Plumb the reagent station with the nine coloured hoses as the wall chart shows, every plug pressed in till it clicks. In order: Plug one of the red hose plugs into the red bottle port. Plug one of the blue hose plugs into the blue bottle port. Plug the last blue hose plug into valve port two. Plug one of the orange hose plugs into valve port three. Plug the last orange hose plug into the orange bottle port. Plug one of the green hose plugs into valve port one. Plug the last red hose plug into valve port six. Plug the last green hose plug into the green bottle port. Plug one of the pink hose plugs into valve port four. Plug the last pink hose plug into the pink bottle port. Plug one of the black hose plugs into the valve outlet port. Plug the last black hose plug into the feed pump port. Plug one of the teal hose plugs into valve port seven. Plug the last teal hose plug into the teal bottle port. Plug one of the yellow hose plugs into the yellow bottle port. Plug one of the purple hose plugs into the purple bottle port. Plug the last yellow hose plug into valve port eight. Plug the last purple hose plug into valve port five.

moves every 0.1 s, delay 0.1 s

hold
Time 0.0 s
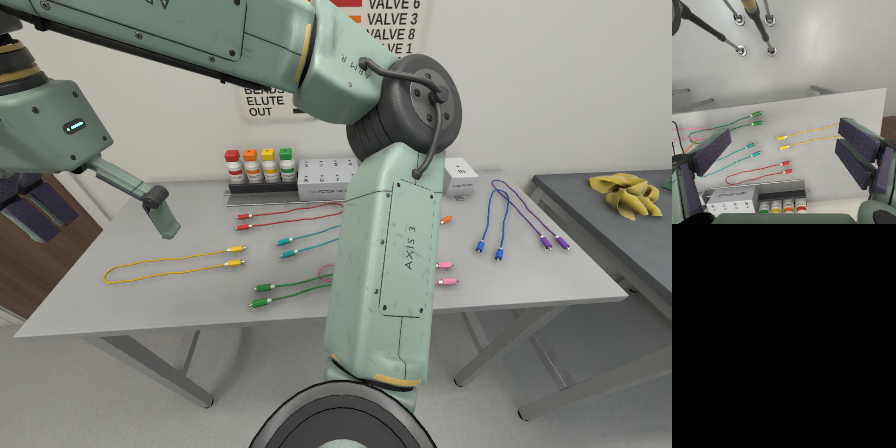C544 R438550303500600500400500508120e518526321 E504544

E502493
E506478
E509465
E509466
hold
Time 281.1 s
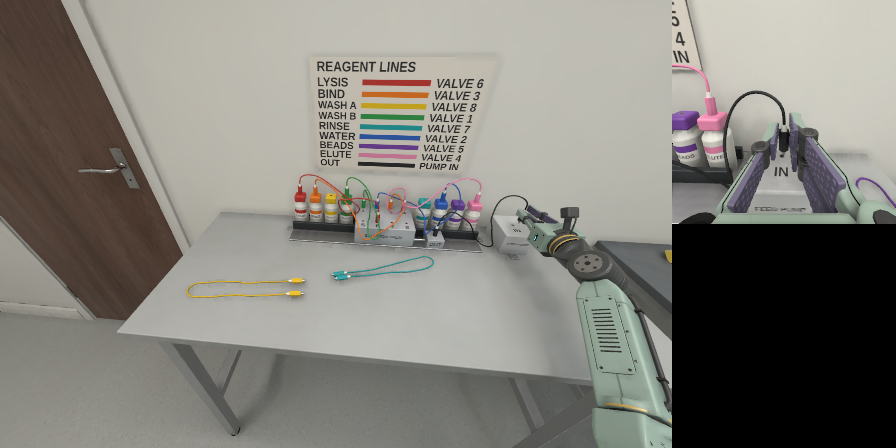C536 R636596397511509599599498489013e586610259 E506536

R500501505
hold
hold
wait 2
R499504500
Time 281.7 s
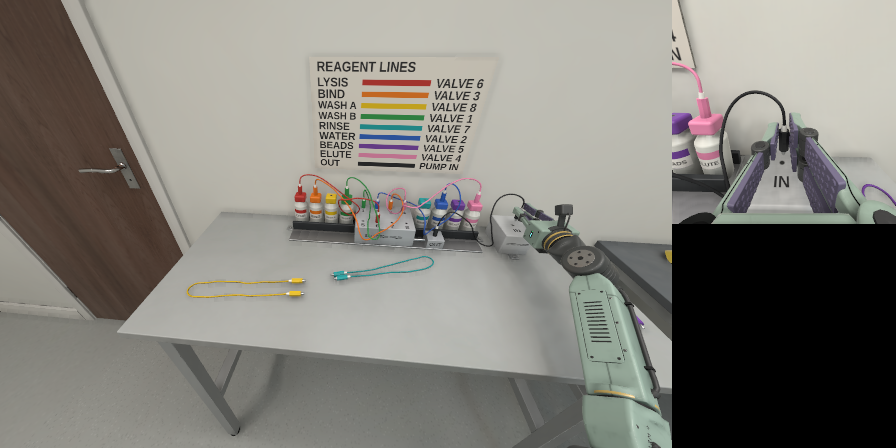C536 R636596400511510599599497489013e586609262 E506536

R499508499500500501500
R499509499
R500508499
R499508500
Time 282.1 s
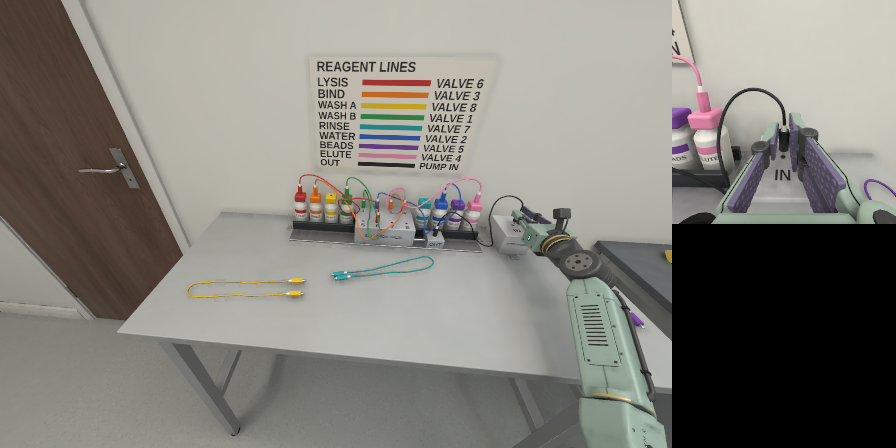C536 R635599400511510599599498489013e585611262 E506536

R500509501
R500508501
R500510500
R500511500
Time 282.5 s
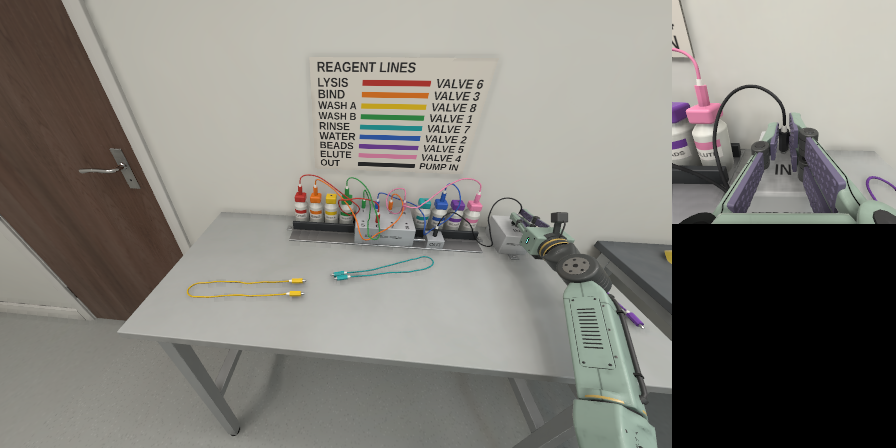C536 R636601400512509599599498489013e584613263 E506536

R500512500
hold
R500509501
R500503501
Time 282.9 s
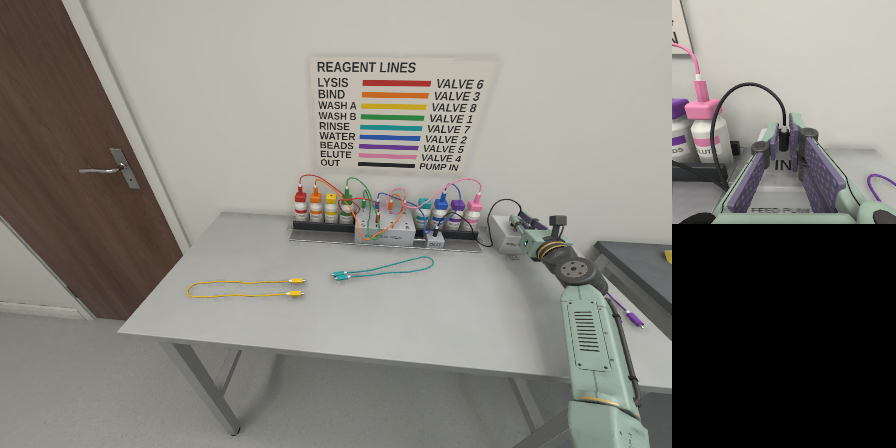C536 R636603400512508599599498488013e584615263 E506536

R500499501
hold
R500499500
hold
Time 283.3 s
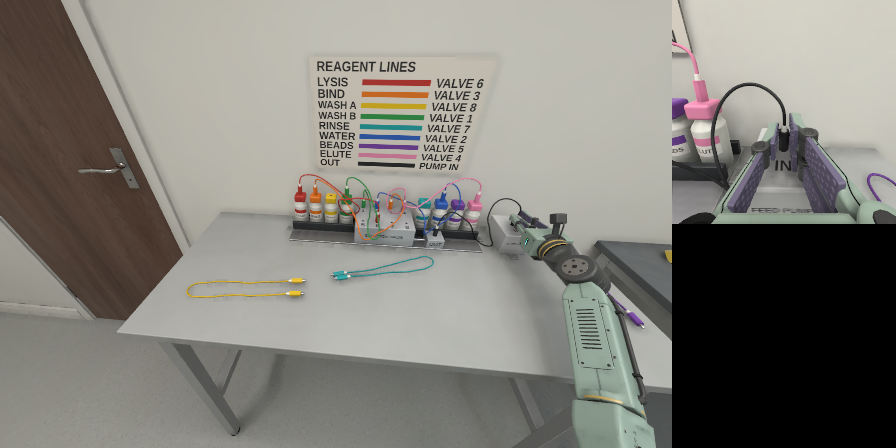C536 R635603400511510599599498489013e584613263 E506536

hold
R500499500500500500515
R500499500500500500512
R500499499
R499499497
R499499490e502500488
R498498482e503501481
R498498476e503502475
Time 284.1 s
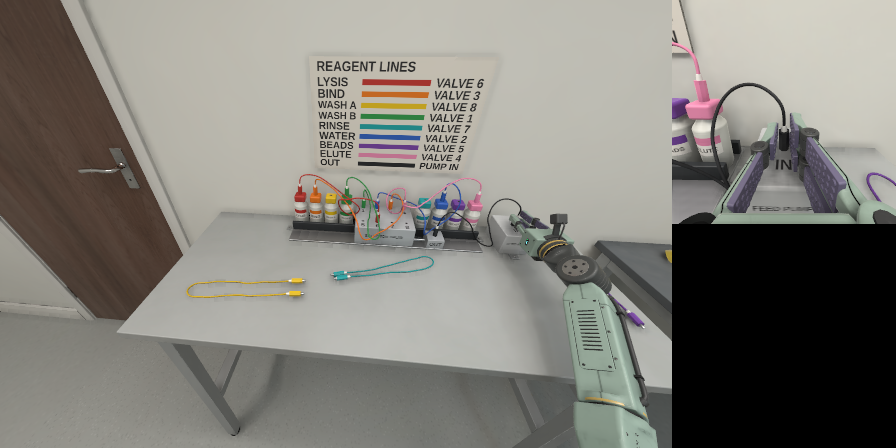C536 R635602399512510599599498489017e585613261 E506536

R497498473499500500500
R497497470496500500500
R496494467492499501500
R496493466486499502500
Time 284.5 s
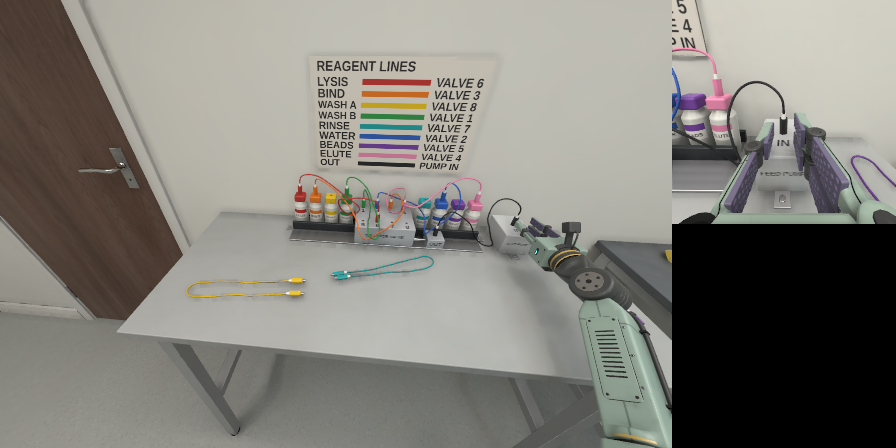C536 R634601388512512599599498488025e586613249 E506536

R496491463480499502500e511454468
R496490462477499502500e510445473
R496490461476499501520
R494491463476497498500
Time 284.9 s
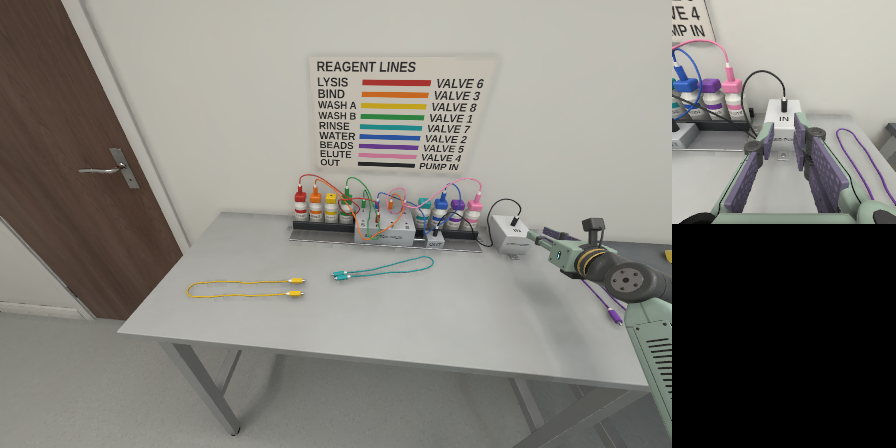C536 R632598373511536593599498489025e589597236 E506536

R490490468478493493500
R483489475482487485500e500466492
R476489482485480478500e498473492
R470492489487475473500e498478495
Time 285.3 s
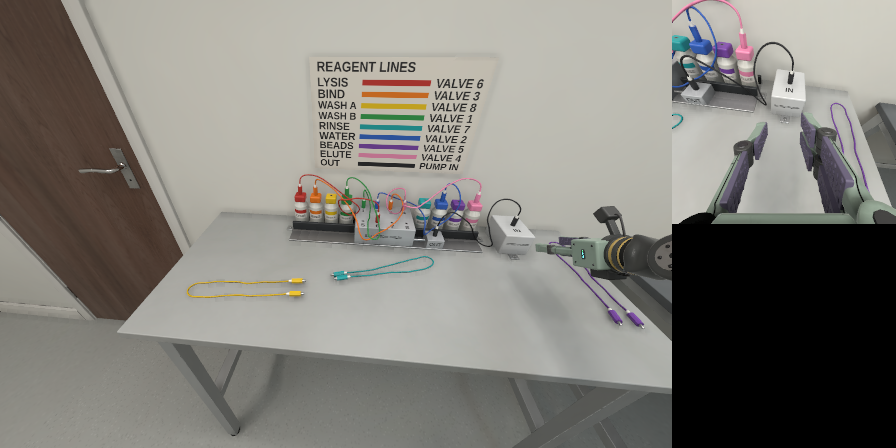C536 R628594359509561579599486500045e590581230 E506536

R467494494489472472500
R465495498490470471500
R464496499490469472500
R464497501490469473500e500484508
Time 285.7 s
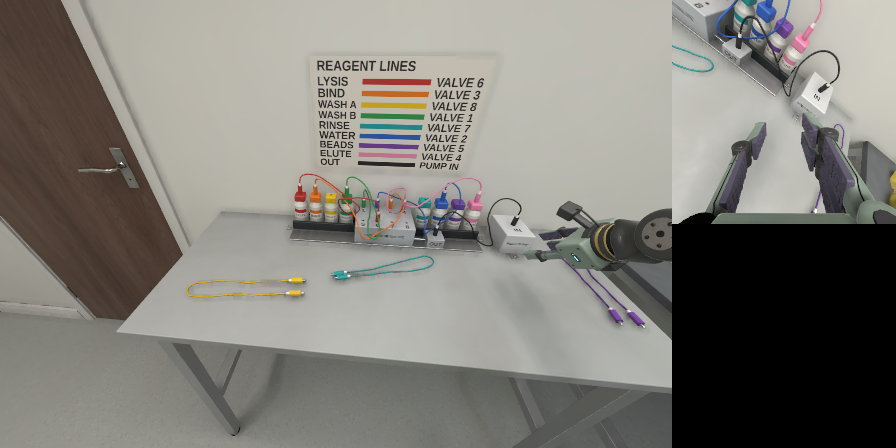C536 R615591356507570571579453540045e589573228 E506536

R464498502490468474500e500483510
R465499502490468475500e500485511
R465500501491467476500e500488513
R465499502491467477500e500488515
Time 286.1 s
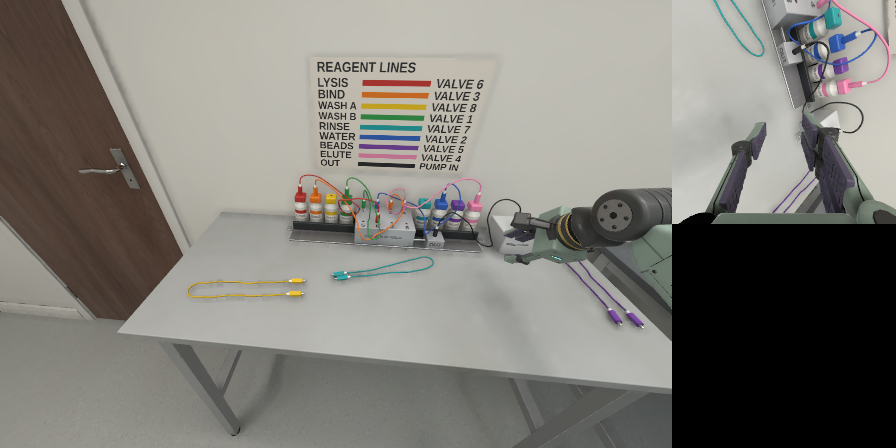C536 R600591357505578562532440573045e589568232 E506536

R465500502491465478500e499486516
R466500503491466479500
R465501503492464480500
R464501504492463481500e500492521
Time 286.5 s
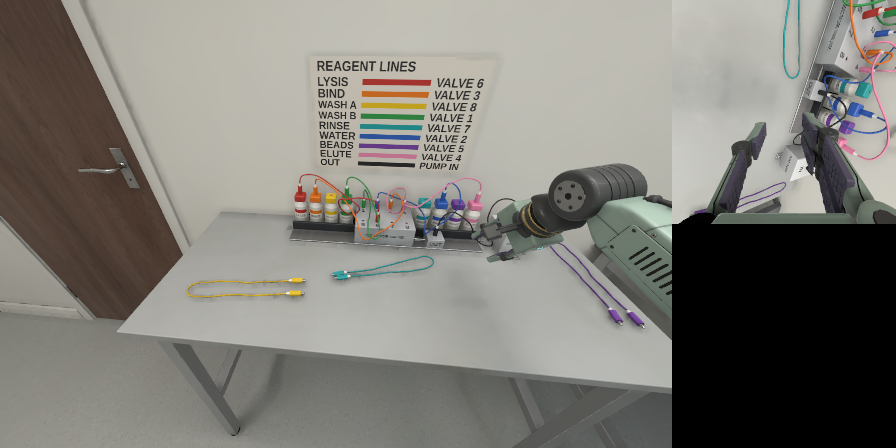C536 R586590358503585553474449582045e589562238 E506536

R465502504492463482500e499490522
R465502504492463482500e498490524
R465502504492463483500e497491526
R465502504493462485500e497494527
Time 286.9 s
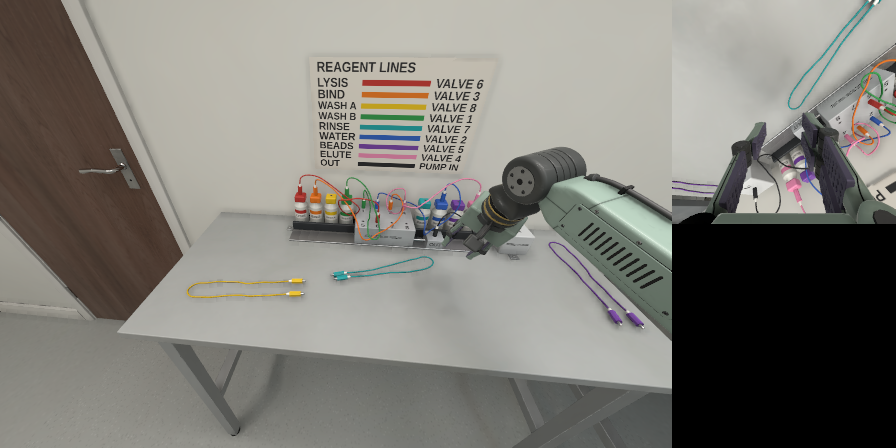C536 R571591359501590543424472559045e589559247 E506536

R465503504493461486500e496495528
R465504504493460487500e496498529
R465504505493461488500e494497531
R466504505494461490500e493498532
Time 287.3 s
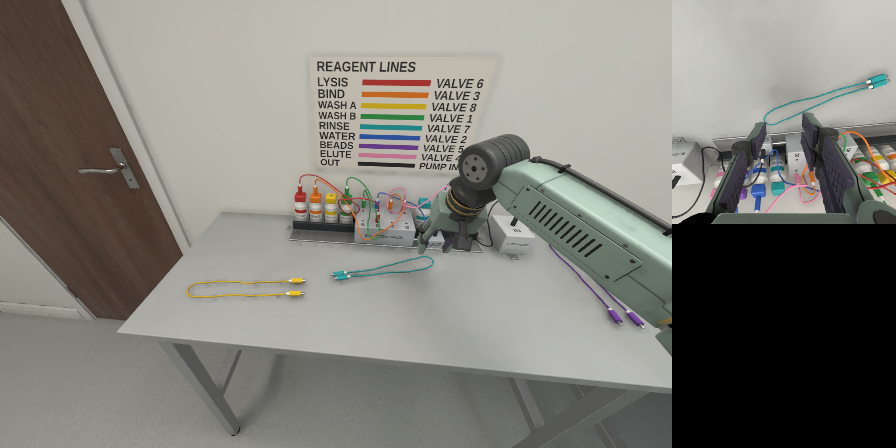C536 R556592361499594533401495510045e587556259 E506536

R465505505494460490500e492498532
R466506505494460491500e492501532
R466507505494459492500e490503534
R467509505494459494500e489506534
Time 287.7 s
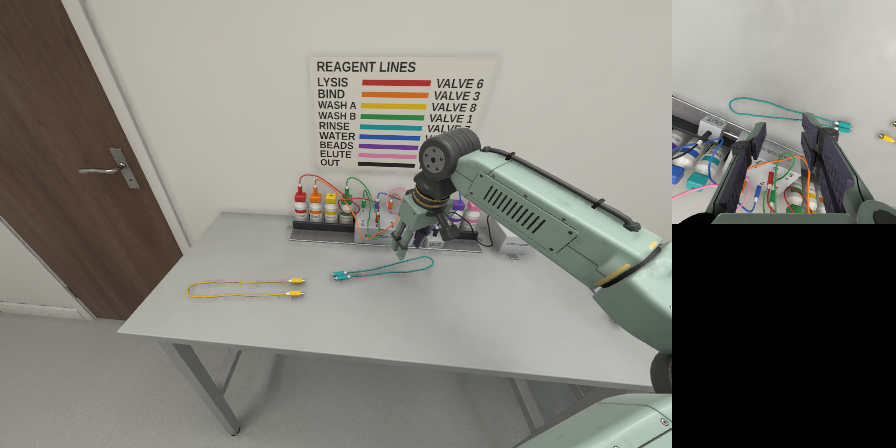C536 R542594364497597522411507455045e585556272 E506536

R467510505494459495500e488507533
R467511506495459496500e487508533
R469513506496460497500e487510531
R473517506496461498500e487512529
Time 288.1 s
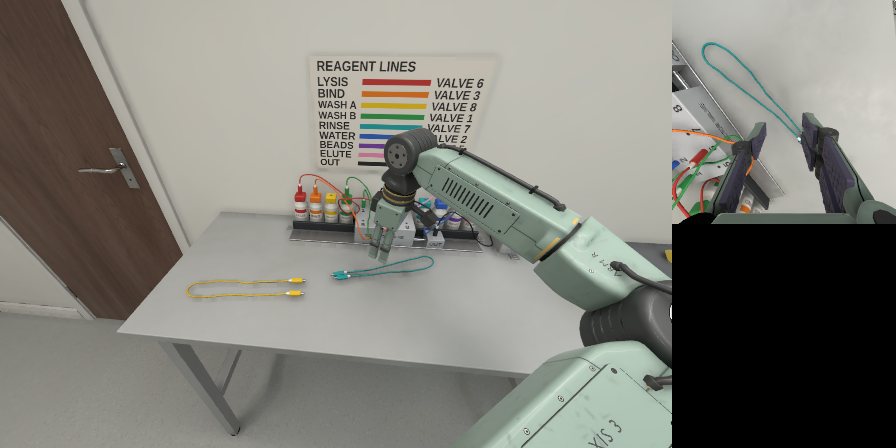C536 R528598366494599511452507412045e580558286 E506536

R476519506496463499500e487514527
R481519505496469499500e489514522
R488516504498477500500e492512516
R494511502499487500500e497508507
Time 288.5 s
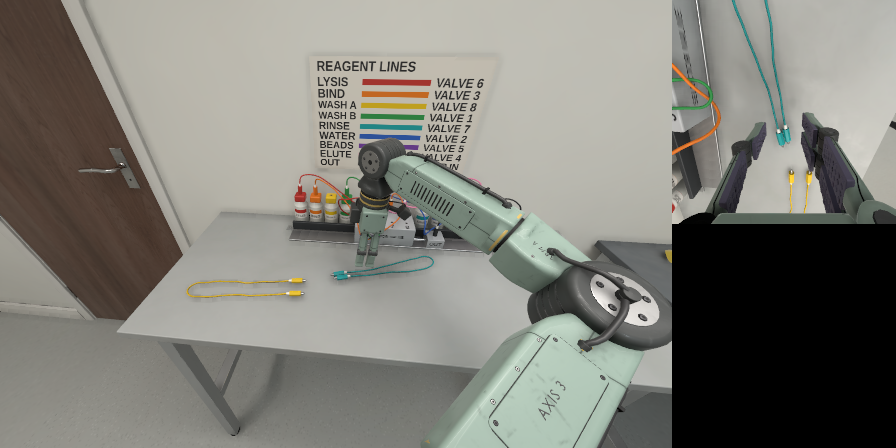C536 R518605369493600501502501400045e575564297 E506536

R497506501500494500500e499502502
Re500501500
hold
hold
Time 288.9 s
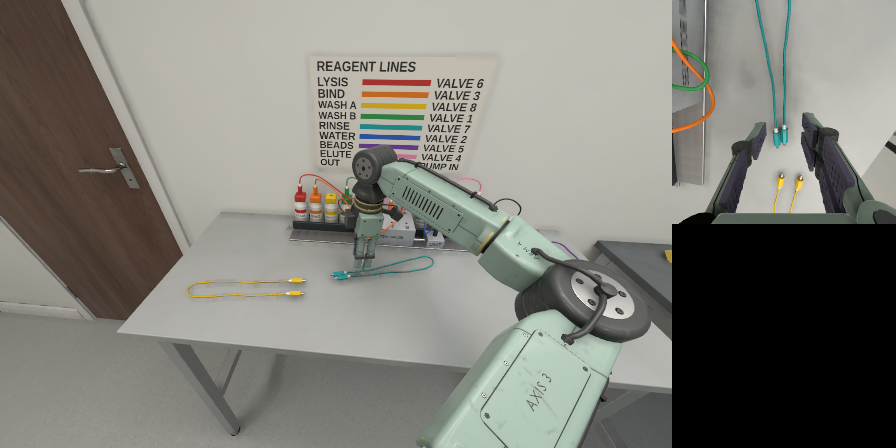C536 R517608369493600499515500401045e574566299 E506536

R508503501500500500466
R518506503500500498500
R529510505500500497500
R534512506500499496500e507501490
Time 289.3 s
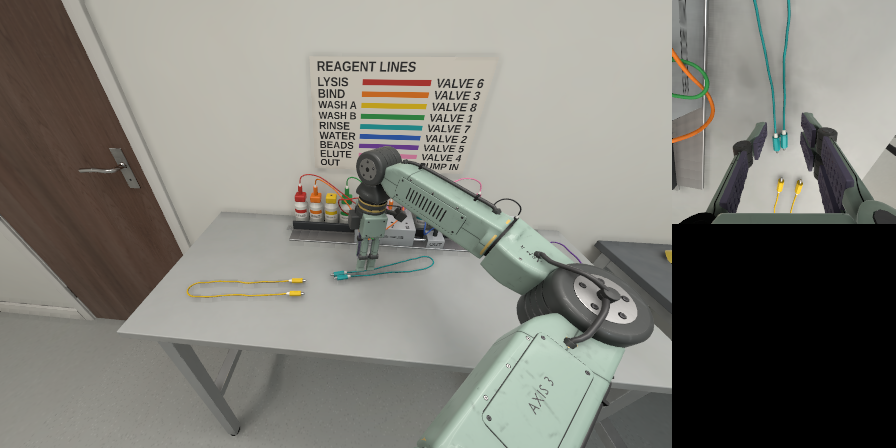C536 R520610370494600499515500401040e575567298 E506536

R535515505501499496500
R530516505501500497500
R520519503
R511520502500500499500
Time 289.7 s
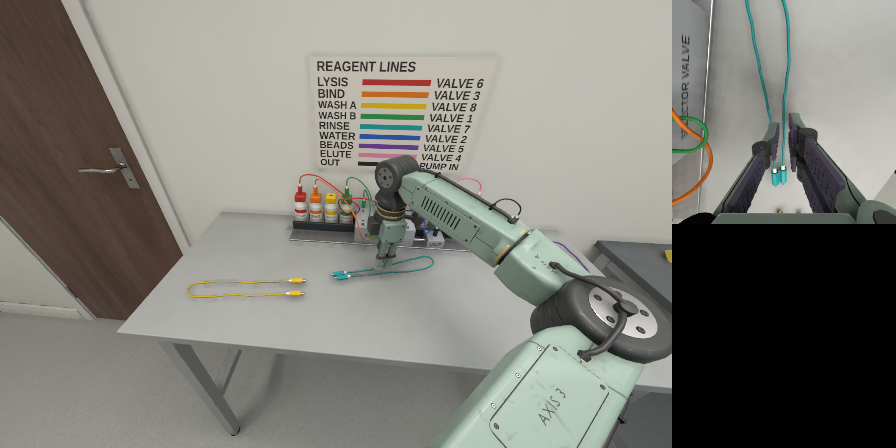C536 R534615372499600500516500401011e578569294 E506536

R504517501
R500512500
R494506499
R489502498e498498503
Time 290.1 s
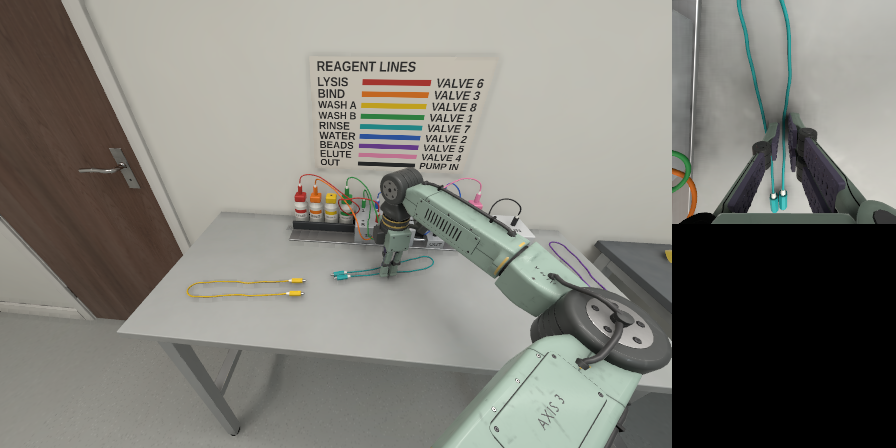C536 R536622372499600500516500401011e579573293 E506536

R483500497e497495504
R479499496500500500505
R477500496
R478500496
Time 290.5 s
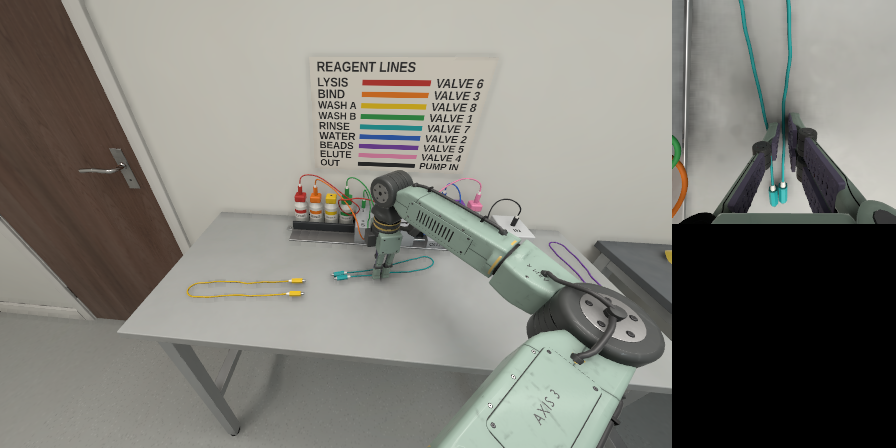C536 R530623371500600500516500401012e578572295 E506536

R479500495
R480499495
R481500496
R482500496500500500515e495496506
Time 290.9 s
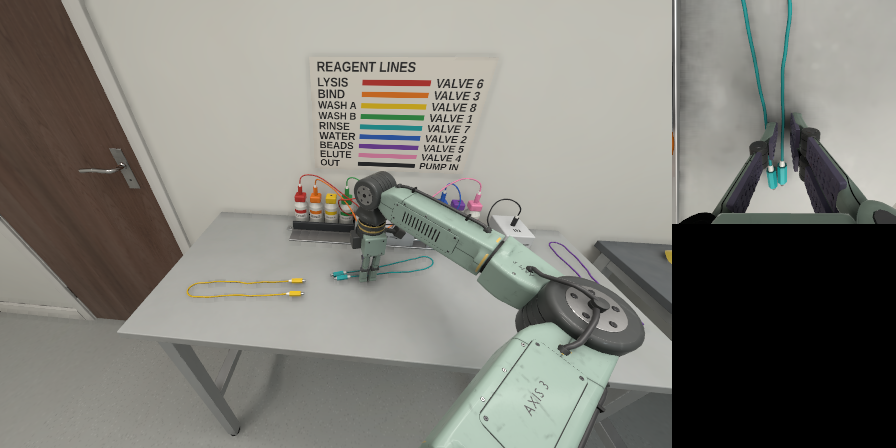C536 R521623369500600500516500401016e576572298 E506536

R485500498
R488499499
R493500502
R497500504
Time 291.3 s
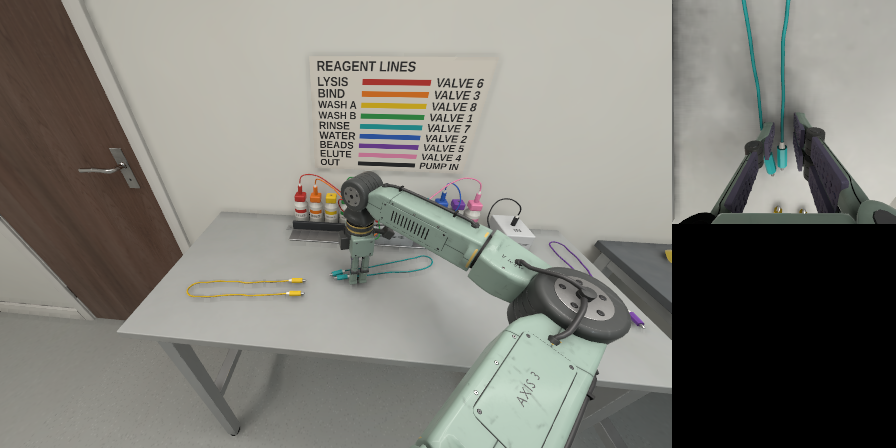C536 R515622369500600500516500401028e574571301 E506536

R496500503500500502500
R493499501499500504492
R491499499499500505500
R492499498499500505500
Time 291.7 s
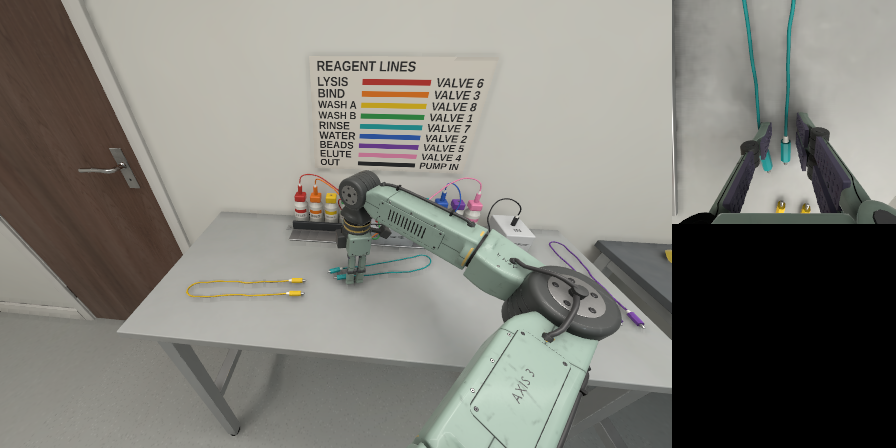C536 R513622370497600499516500401031e573572302 E506536

R494499497
R498500497
hold
hold
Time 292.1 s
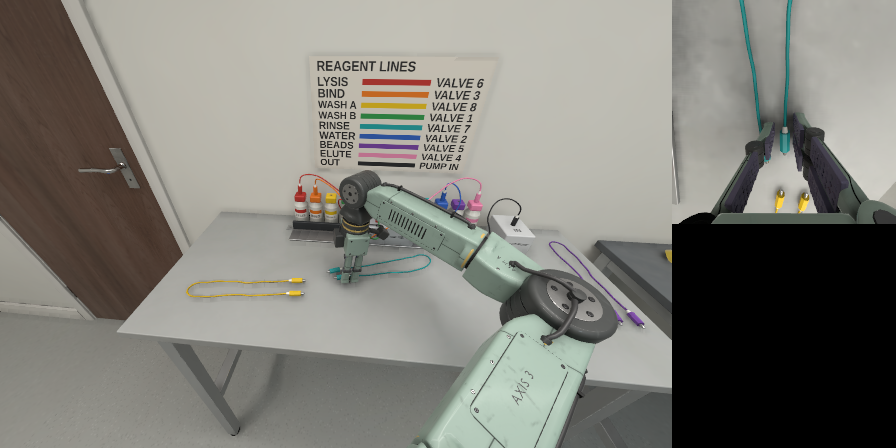C536 R510622369493600499516500401023e573573302 E506536

hold
R499500500
R498500499500500500477
hold
hold
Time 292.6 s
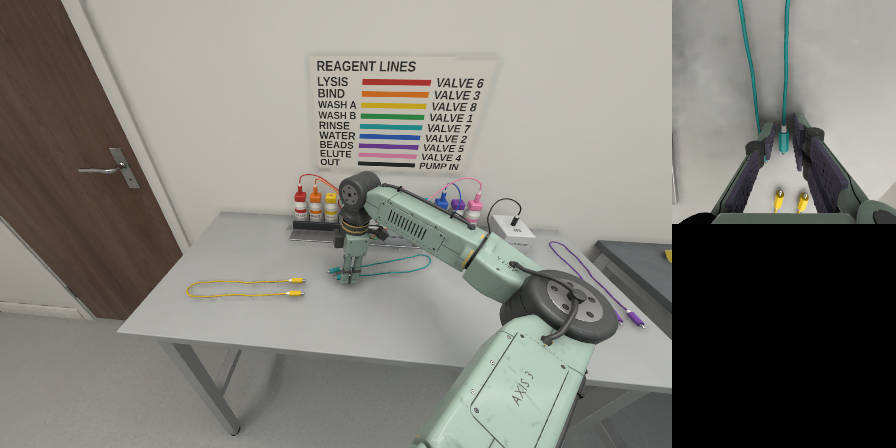C536 R510622368493600499516500401021e573573302 E506536

hold
hold
hold
R500499500
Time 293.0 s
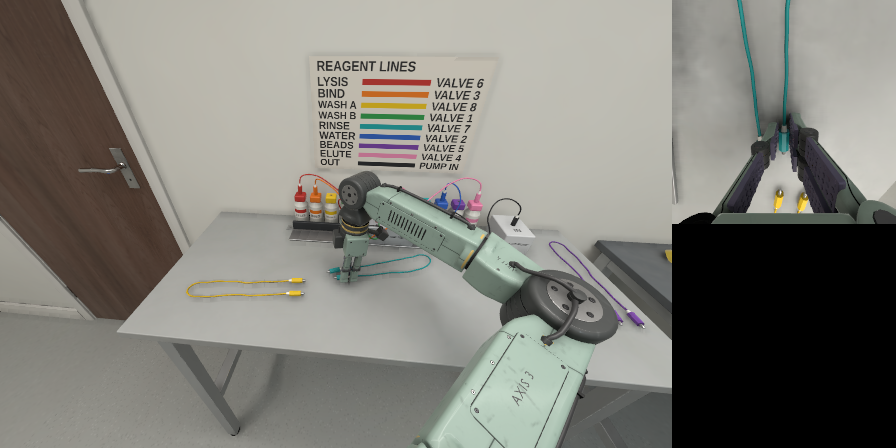C536 R510622368493600499516500401013e573573302 E506536

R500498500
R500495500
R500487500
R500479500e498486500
